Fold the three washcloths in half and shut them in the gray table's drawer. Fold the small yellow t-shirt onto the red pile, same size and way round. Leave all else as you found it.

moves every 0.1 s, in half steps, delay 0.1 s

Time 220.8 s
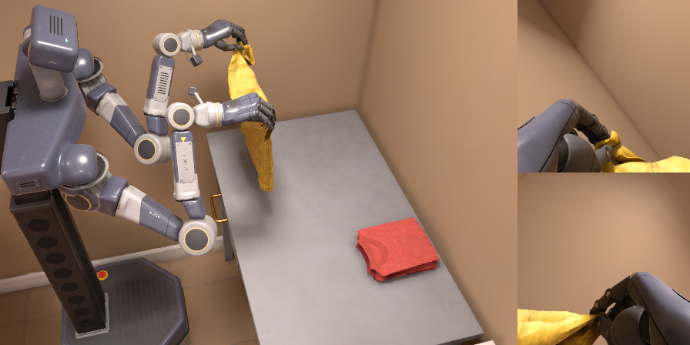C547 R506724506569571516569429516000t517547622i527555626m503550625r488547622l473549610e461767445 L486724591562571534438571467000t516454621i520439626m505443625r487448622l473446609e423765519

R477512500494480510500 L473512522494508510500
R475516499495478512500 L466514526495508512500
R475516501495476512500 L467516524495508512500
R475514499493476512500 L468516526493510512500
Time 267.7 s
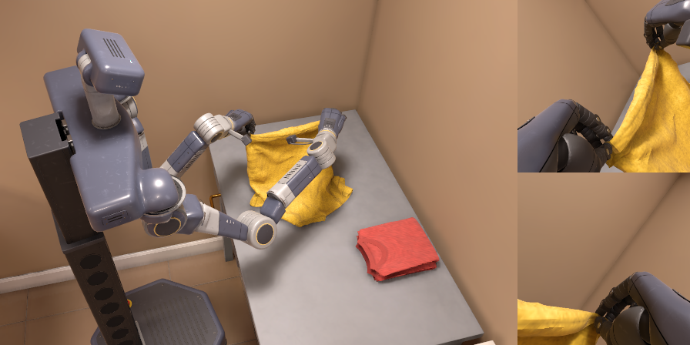C547 R558787574520571568520429568000t517546621i519559626m504555625r488551622l472553610e497788464 L491787558518594529451534420000t516452620i523442626m504446624r487449621l472448609e420806507

R498498501
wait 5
R498498499
R497498497 L497500497 B501501500
R498498492 L496500495 B501503500
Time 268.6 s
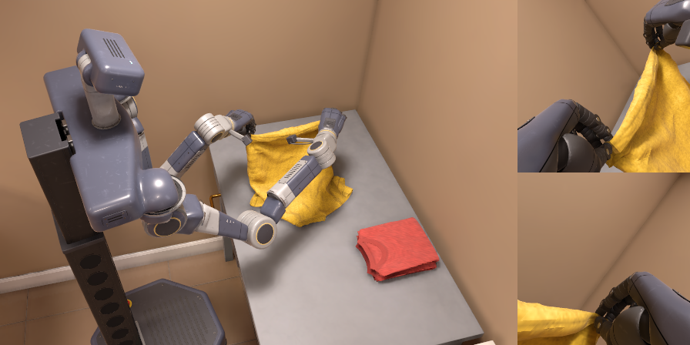C547 R558787574520571568520429568000t517546621i519559626m504555625r488551622l472553610e497788464 L491787558518594529451534420000t516452620i523442626m504446624r487449621l472448609e420806507

R497500490 L498498492 B502504500
R497500488 L497498488 B502505500
R496498487 L498498486 B503507500
R498498484 L498500484 B504508500
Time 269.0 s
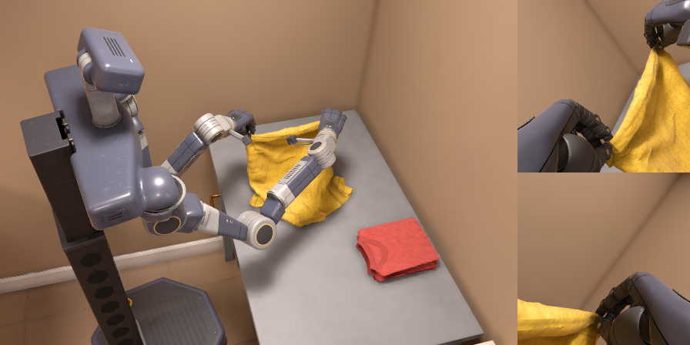C547 R558787574520571568520429568000t517546621i519559626m504555625r488551622l472553610e496790465 L491787558518594529451534420000t516452620i523442626m504446624r487449621l472448609e419806509

R497496482 L497500482 B505509500
R498498478 L498500478 B505510500
R497498476 L497498476e494494487 B505511500
R497500474 L497498476 B505511500
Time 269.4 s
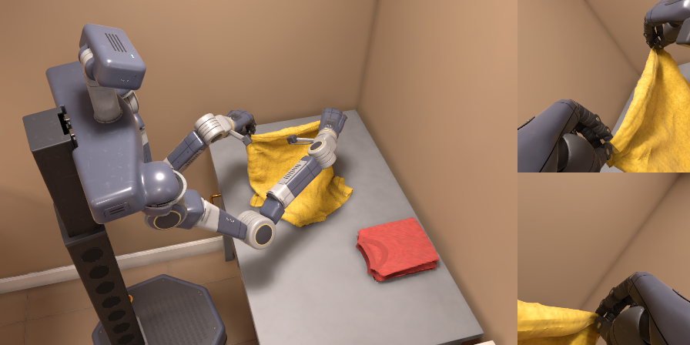C547 R558787574520571568520429568000t517546621i519559626m504555625r488551622l472553610e496792466 L491787558518594529451534420000t516452620i523442626m504446624r487449621l472448609e418806512

R494498472 L496500472 B506512500
R496498472 L498500469 B506513500
R498498471 L498500471 B506514500
R498498471 L498498471 B506515500
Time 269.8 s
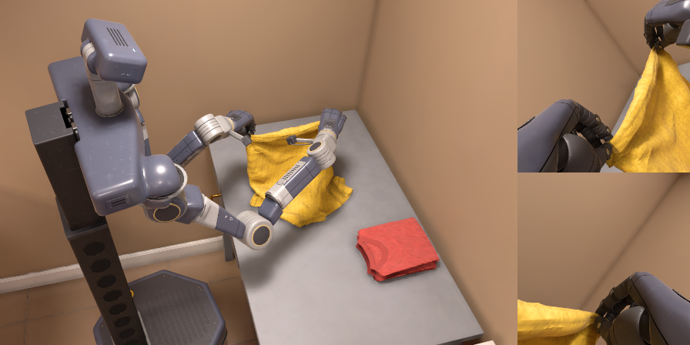C547 R558787574520571568520429568000t517546621i519559626m504555625r488551622l472553610e494794469 L491787558518594529451534420000t516452620i523442626m504446624r487449621l472448609e416806517

R498498469 L497498468 B507515500
R497498468 L497500468 B507515500
R497498468e497506476 L498500469 B507515500
R497500468 L497498468 B507515501
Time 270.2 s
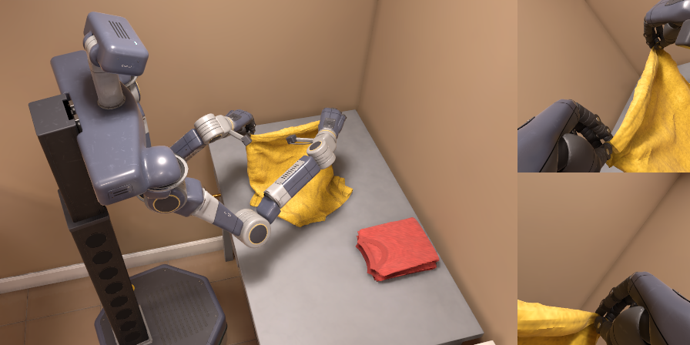C547 R558787574520571568520429568000t517546621i519559626m504555625r488551622l472553610e493796471 L491787559518594529451534420000t516452620i523442626m504446624r487449621l472448609e415805523

R497498468 L497498468 B507514501
R498498469 L498498469 B507514500
R498498469 L498500469 B507514500
R496500472 L498500471 B507514500
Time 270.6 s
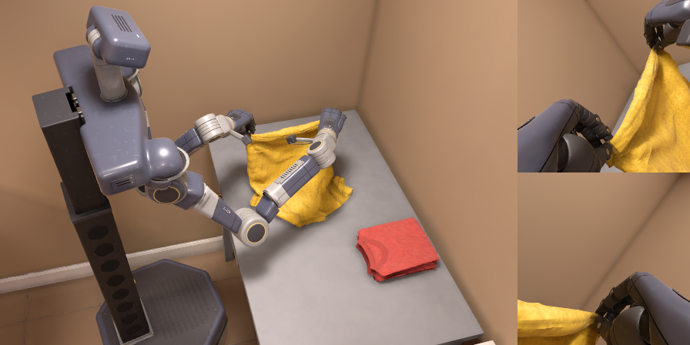C547 R558787574520571568520429568000t517546621i519559626m504555625r488551622l472553610e491798475 L491787558518594529451534420000t516452620i523442626m504446624r487449621l472448609e414804528

R499498473 L497498474 B506513500
R497498474 L497498474 B505512500
R497498474 L497500474 B505511500
R497498476 L497498476 B505511500
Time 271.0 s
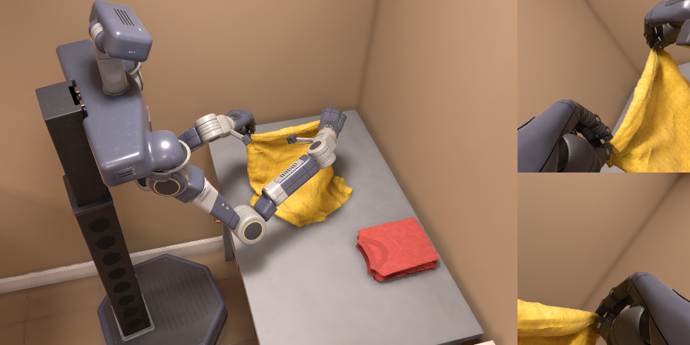C547 R558787575520571568520429568000t517546621i519559626m504555625r488551622l472553610e490800478 L491787559518594529451534420000t516452620i523442626m504446624r487449621l472448609e414803532

R499498482 L498498480 B505510500
R498498484 L498500484 B504508500
R496498487 L498500486 B503507500
R498498486 L498498486 B503506500
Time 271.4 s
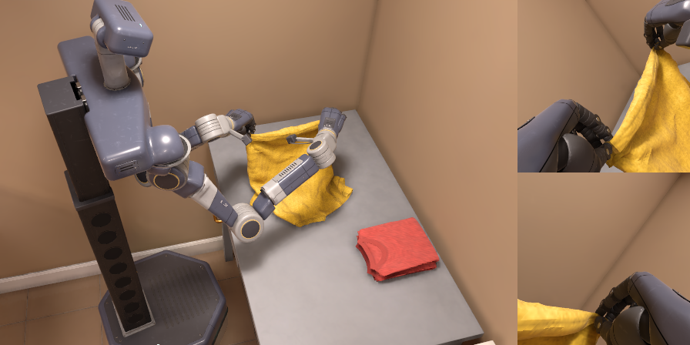C547 R558787575520571568520429568000t517546621i519559626m504555625r488551622l472553610e489800480 L491787559518594529451534420000t516452620i523442626m504446624r487449621l472448609e414803535

R497498488 L497498488 B503505500
R496498495 L496500495e496496493 B502503500
R498500499 L497500497 B501502500
R498498499
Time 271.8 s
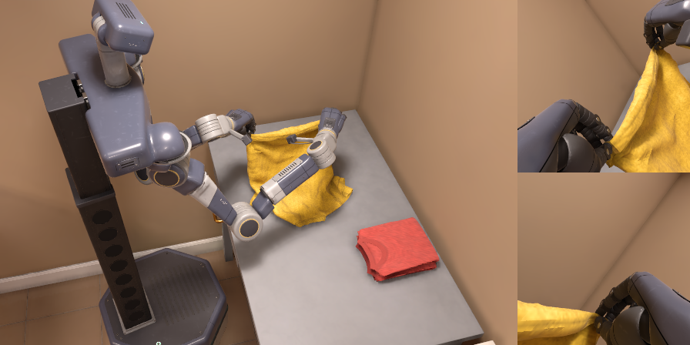C547 R558787575520571568520429568000t517546621i519559626m504555625r488551622l472553610e488801481 L491787559518594529451534420000t516452620i523442626m504446624r487449621l472448609e413802536

hold
hold
hold
hold
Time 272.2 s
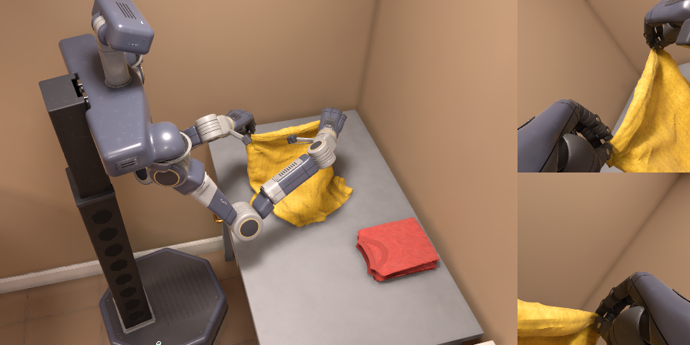C547 R558787575520571568520429568000t517546621i519559626m504555625r488551622l472553610e488801481 L491787559518594529451534420000t516452620i523442626m504446624r487449621l472448609e413802536

hold
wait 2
R494514516496500501500 L492514517498498501500
R490528532492500502500 L490530532
R489534541490500503500 L489536541496498501500
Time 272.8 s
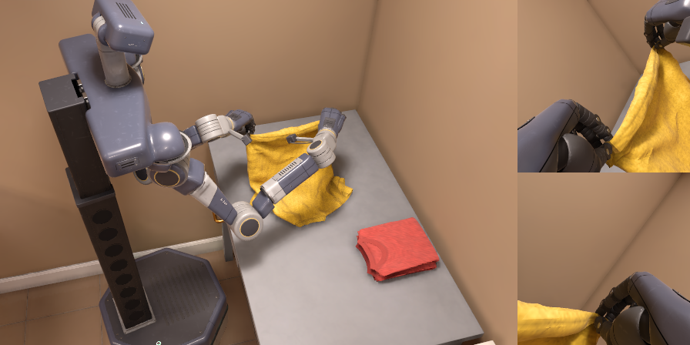C547 R557790578519573566521431570000t517546621i519559626m504555625r488551622l472553610e488801483 L490790562517594529452534419000t516452620i523442626m504446624r487449621l472448609e412804539

R489534541490500503500 L489536541496496501500
R488536539488500501500 L488534539497496503500
R490534538490500501500 L489534536497496503500
R490534538490502503500 L490536538
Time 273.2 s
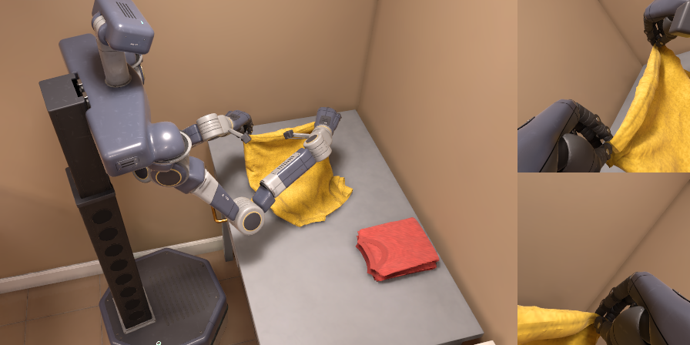C547 R555798587517578560522438575000t517546621i519559626m504555625r488551622l472553610e490800487 L488798570515595526453530417000t516452620i523442626m504446624r487449621l472448609e409808545

R488534539490502503500 L490536538498496501500
R488534539490500503500 L488536539496496501500
R488536539490500503500 L488536539496496501500
R488538539490500503500 L489538541497496503500
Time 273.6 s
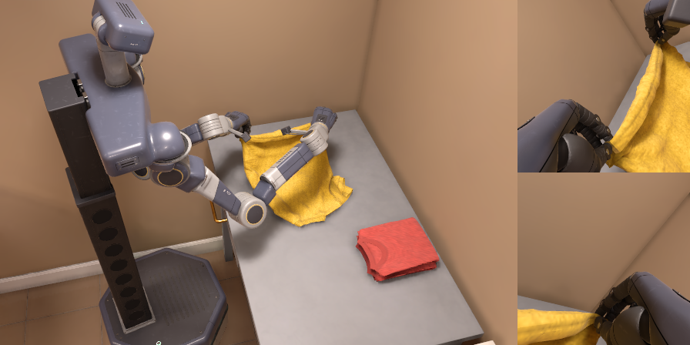C547 R553807595516583554524444579000t517546621i519559626m504555625r488551622l472553610e491798491 L486807579513596525455528415000t516452620i523442626m504446624r487449621l472448609e405813553

R489536541490500503500 L489538541497494503500
R489536541490500501500 L488538539494494502500
R489536541490500501500 L488538539494496502500
R488536539490500503500 L488538539496496501500
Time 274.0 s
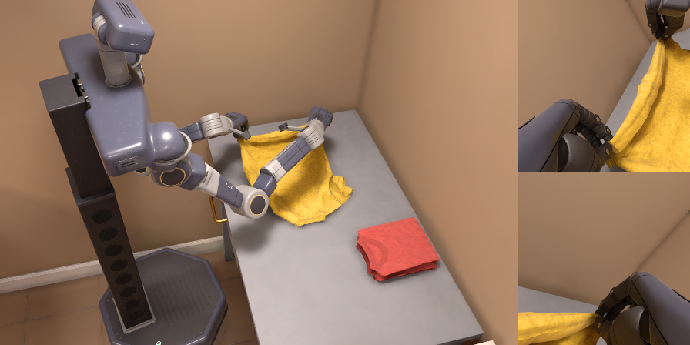C547 R551816604514587547524451584000t517546621i519559626m504555625r488551622l472553610e492796498 L484815587511597521458524412000t516451620i523442626m504446624r487449621l472448609e402815560

R488534539490500503500 L490538540496496501500
R489536541490500503500 L490538540497496503500
R490536540490500503500 L489536541497494503500
R489536541490500503500 L488536539496494501500
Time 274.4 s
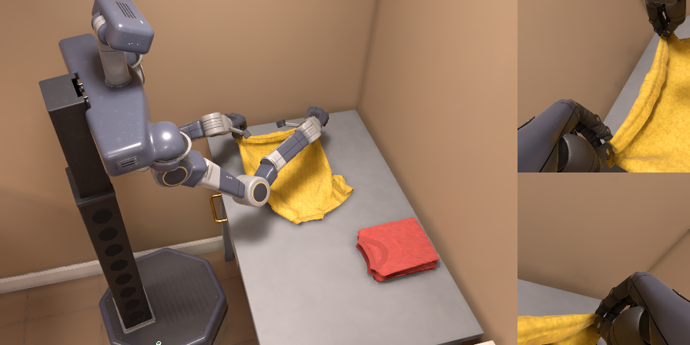C547 R549824612512591540525458587000t517546621i519559626m504555625r488551622l472553610e493792506 L482824596508598519461521410000t516451620i523442626m504446624r487449621l472448609e398817567

R489534541490500503500 L488536539496496501500
R489532541490500503500 L489536541496496501500
R490532538490500503500 L488534539496496501500
R492518523 L491520521
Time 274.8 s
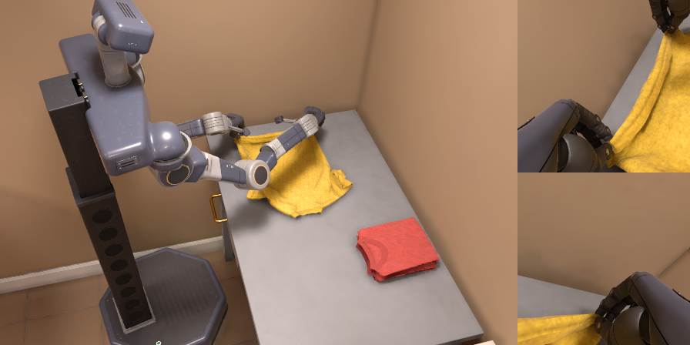C547 R547832621509594534526465590000t517546621i519559626m504555625r488551622l472553610e493785518 L480832605507598516464518409000t516451620i523442626m504446624r487449621l472448609e394818573

R495504505 L495506505
R497498497499502498500 L499498498500500500500
hold
R499498496500500500500
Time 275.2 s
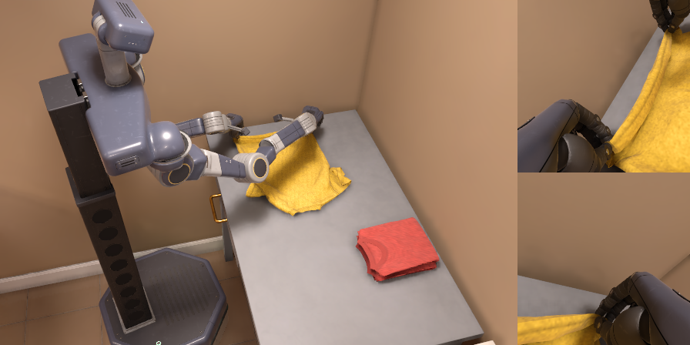C547 R547833622510594533527466590000t517546621i519559626m504555625r488551622l472553610e492784519 L480833606507598516464517408000t516451620i523442626m504446624r487449621l472448609e393818574

hold
hold
hold
hold
R497496497 L499498496
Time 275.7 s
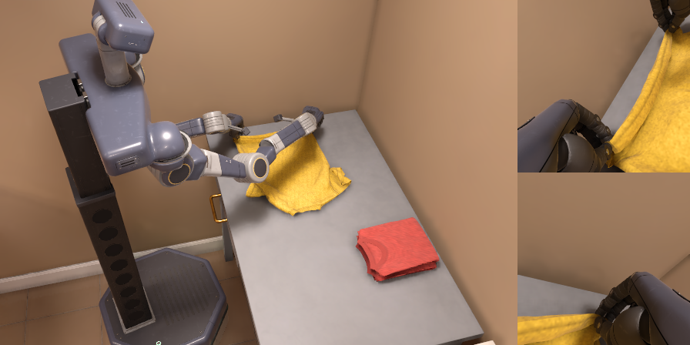C547 R547833622510594533527466590000t517546621i519559626m504555625r488551622l472553610e492784519 L480833606507598516464517408000t516451620i523442626m504446624r487449621l472448609e393818574

R499496496
hold
hold
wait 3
R497504503 L497506503498500501500
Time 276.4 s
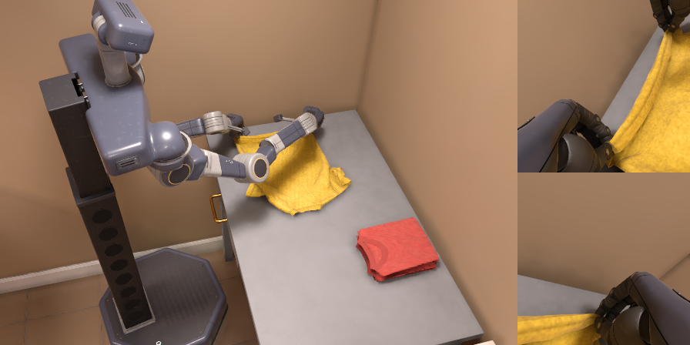C547 R547833622510594533527466590000t517546621i519559626m504555625r488551622l472553610e492784519 L480833606507598516464517408000t516451620i523442626m504446624r487449621l472448609e394818574

R496512507498500501500 L494514508496500501500
R497516511 L493518510496500501500
R496514509498500501500 L494516510497500503500
R495508504 L495510505
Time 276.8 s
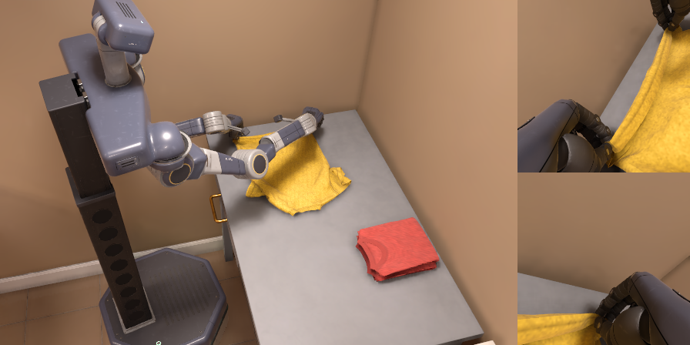C547 R547836624509594532527467591000t517546621i519559626m504555625r488551622l472553610e491781524 L479836608506599514464515408000t516451620i523442626m504446624r487449621l472448609e392818576

hold
hold
L499498498
hold
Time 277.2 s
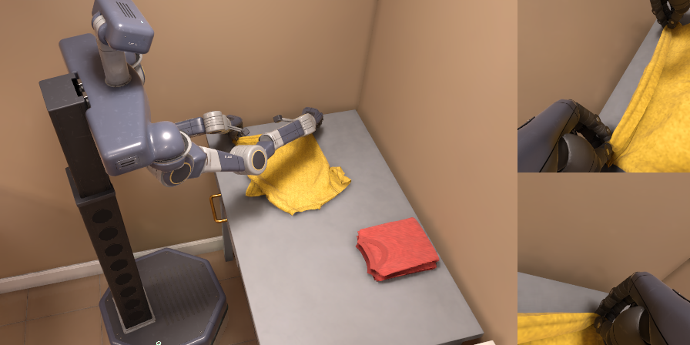C547 R547837624509595531527467591000t517546621i519559626m504555625r488551622l472553610e491781524 L479837608505599513463514408000t516451620i523442626m504445624r487449621l472448609e392818576

hold
R498498499t502521490
Rt501514494i501485495m501496498r500502500l500502500 Lt501489495i497514494m501503498r500498500l500497500
Rt499499500i501493497m500501499r500506500l500505500 Lt500503501i497505498m500499500r500494500l500495500
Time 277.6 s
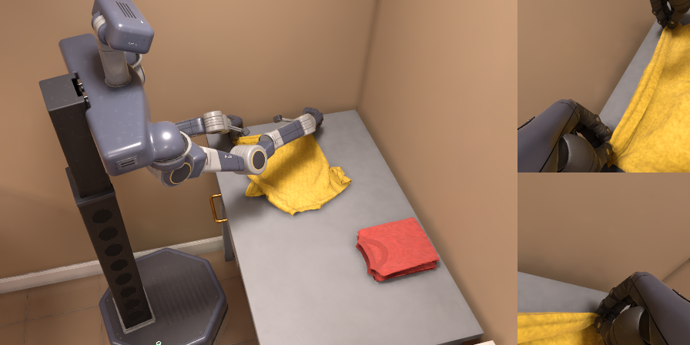C547 R547837624509595531527467591000t517547621i520560626m504555625r488552622l472553610e491781524 L479837608505599513463514408000t516451620i523442626m504445624r487449621l472448609e392818576

Rt498489503i501499499m500504500r500508500l500508500 Lt499513504i498499499m500496501r500492500l500494500
Rt497487503 Lt499515504i499499499m500496501r500493500l500493500
Rt498488503i500501500m500503501l500505500 Lt500515504m500496501
Rt499491501i500504500m500504500r500504500l500505500 Lt500509501i500496500m500496500r500496500l500494500
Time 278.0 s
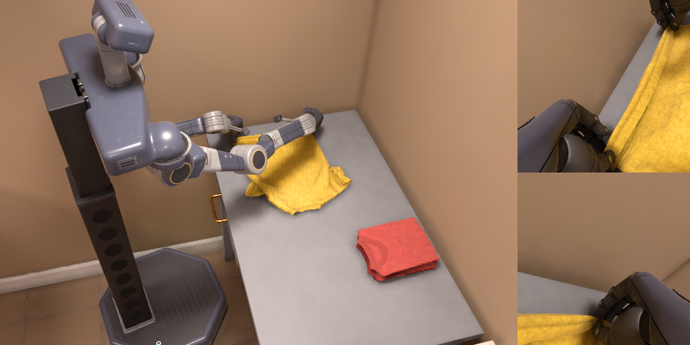C547 R547837624509595531527468591009t515535624i521559625m504559625r488559622l472561610e491781524 L479837608505599513463514408009t515465624i521441625m504441625r487441621l473440609e392818576

Rt500494500i500506500m500505500r500506500l501506500 Lt500506500i500495500m500495500r500494500l500493500
Rr500505500 Ll500495500
hold
Rt500497500i500504500m500504500r500504500l500504500 Lt500504500i500496500m500496500r500496500l500497500
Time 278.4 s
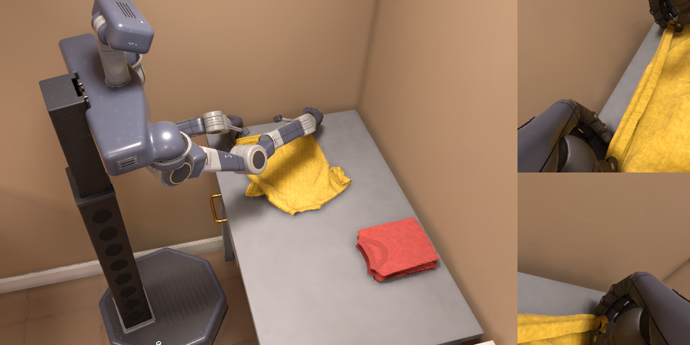C547 R547837624509595531527468591020t515529624i521564625m504564625r488565622l473567610e491781524 L479837608505599513463514408019t515470624i521436625m504436625r487435621l473433609e392818576

Rt500495500i500505500m500506500r500505500l500505500 Lt500505500i500494500m500495500r500495500l500495500
Lm500495500
Rt500496500
hold
Rt501497500 Lt500501500
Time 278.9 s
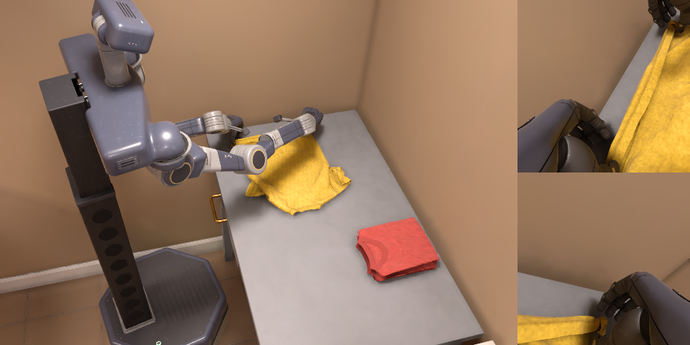C547 R547837624509595531527468591030t515525624i521569625m504570625r488570622l473571610e491781524 L479837608505599513463514408029t515475624i521431625m504431625r487430621l473429609e392818576

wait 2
Rt500498501
Rt500498501
hold
R496488495502500499500t500496500i500501500m500501500r500501500l500502500 L498488501500502500500t500502500i500499500m500499500r500499500l500498500
R492466494504502499500 L499470502500506500500
R489450491505504496500i500502500m500502500r500502500l500502500e516522454 L499458502499510498500t500503500i500498500m500498500r500498500l500498500
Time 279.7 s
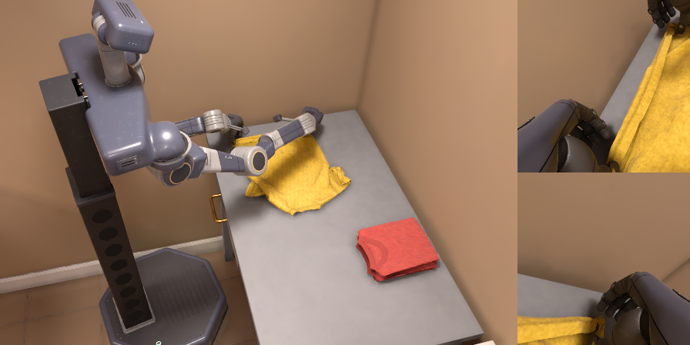C547 R547834624510594532527466590034t515522624i521570625m504570625r488570622l473573610e492783521 L479834609505599513462514409031t515476624i521430625m504430625r487430621l473427609e393818575

R486448485508504498500t500501500m500501500 L499456502500512500500
R483452476504506499500t500501500 L498458501500514500500
R482454466499510502500 L499464498498518501500e511498480
R482458457495512504500 L500468494499522502500
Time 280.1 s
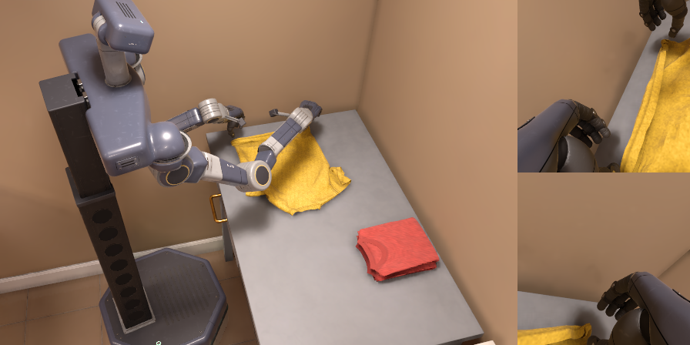C547 R544823619512593534532464588035t515522624i521571625m504571625r488572622l473573610e494788510 L479825609506599511452513413034t515478624i521428625m504428625r487428621l473427609e395818572

R482460449493512504500 L500472492499524502500
R480460443493512504500 L500472492498522501500
R480462443493512504500 L498472494498522501500
R480464443493512504500 L500472492499522502500
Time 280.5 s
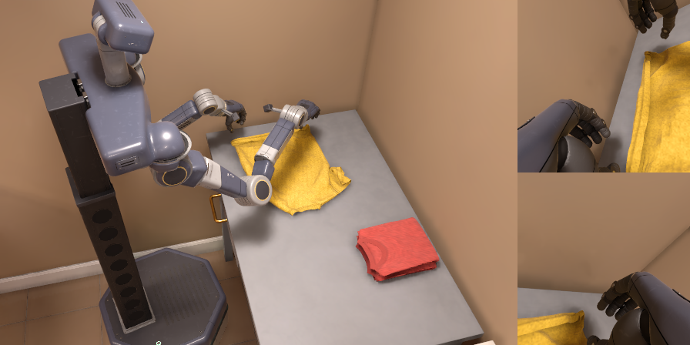C547 R540815607513595528541469586035t515522624i521571625m504571625r488572622l473573610e494793501 L479819607507599509437511423034t515478624i521428625m504428625r487428621l473427609e397817569

R480462443493512504500 L500474492499522502500
R481462445493512504500 L500474492498524501500
R481462445493512504500 L498474492496522501500
R478466444493512504500 L498474494497522503500
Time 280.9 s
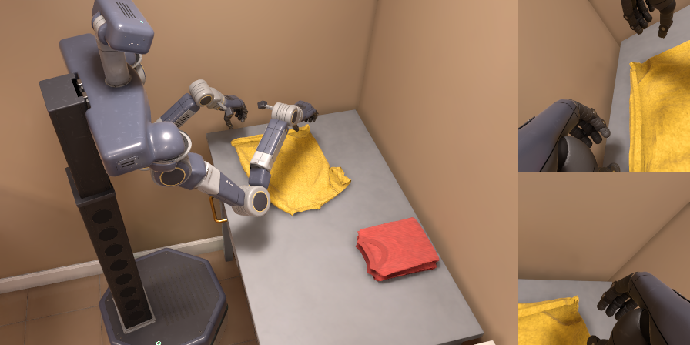C547 R536807595513597522550475583035t515522624i521571625m504571625r488572622l473573610e493796494 L479813606506600506424508435034t515478624i521428625m504428625r487428621l473427609e402816565

R478468444491510505500 L500474494499524502500
R479472441491510505500e504500476 L500476492498522501500
R478476438493512506500 L500480492498520501500
R476482436495510505500 L500482494499520502500
